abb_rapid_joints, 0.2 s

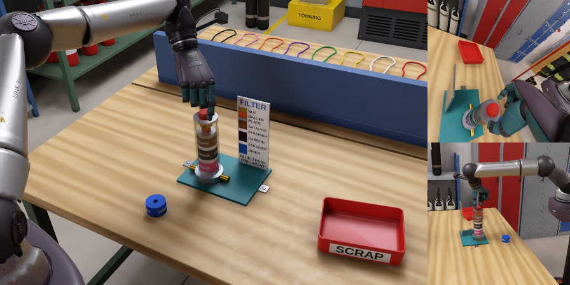R joints -45 68 -65 54 24 99 113, 601 111 215, 0 0 -100, -44 -90 0, 34, tips 15 13 125, 15 80 126, 6 44 74, -10 40 66, -21 39 60. Torso joints 711. Base. Camera -23 -532 762, 58 57 -59, 68 -73 -5
MoveAbsJ [-45.4,68.2,-65.1,53.9,23.8,99.4,112.8], vmax, fine, tool0;
g_MoveTo 34.0;
Set_thumb [14.9,12.8,124.7];
Set_index [15.2,80.0,125.7];
Set_middle [6.4,43.6,74.0];
Set_ring [-9.6,40.0,66.1];
Set_little [-21.2,38.9,59.7];
Set_torso [710.8];
Set_base [0.0,0.0,0.0];

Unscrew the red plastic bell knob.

MoveAbsJ [-45.4,68.5,-64.6,54.4,24.1,98.7,112.5], vmax, fine, tool0;
g_MoveTo 33.7;
Set_thumb [15.1,12.9,124.8];
Set_index [15.4,80.0,125.8];
Set_middle [6.4,43.7,73.5];
Set_ring [-9.6,40.0,66.2];
Set_little [-21.0,38.9,59.1];
